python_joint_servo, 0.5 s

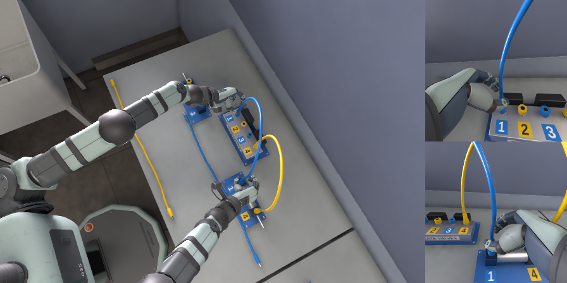R joints 127 -10 16 91 3 23 51, 651 9 110, 33 64 -70, 92 -40 7, 25, tips 13 21 104, 20 58 105, 6 58 105, -8 34 55. L joints 110 1 -29 58 -31 12 60, 755 250 109, 40 -56 -73, -86 -50 -10, 25, tips 13 -20 104, 20 -58 105, 5 -58 105, -8 -34 55. Torso joints 658. Base. Camera 447 -77 1009, 17 26 -95, 91 -42 5
right.servo_j([2.210, -0.171, 0.283, 1.581, 0.057, 0.409, 0.887])
right.gripper.move(0.025)
right.move_thumb(0.013, 0.021, 0.104)
right.move_index(0.020, 0.058, 0.105)
right.move_middle(0.006, 0.058, 0.105)
right.move_ring(-0.008, 0.034, 0.055)
left.servo_j([1.919, 0.011, -0.499, 1.020, -0.539, 0.207, 1.055])
left.gripper.move(0.025)
left.move_thumb(0.013, -0.020, 0.104)
left.move_index(0.020, -0.058, 0.105)
left.move_middle(0.005, -0.058, 0.105)
left.move_ring(-0.008, -0.034, 0.055)
torso.move(0.658)
base.move(0.000, 0.000, 0.000)

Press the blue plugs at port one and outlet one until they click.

right.servo_j([2.231, -0.220, 0.274, 1.420, 0.099, 0.027, 0.708])
right.move_index(0.021, 0.058, 0.105)
left.servo_j([1.794, 0.101, -0.552, 0.561, -0.691, -0.227, 0.999])
left.move_middle(0.006, -0.058, 0.105)
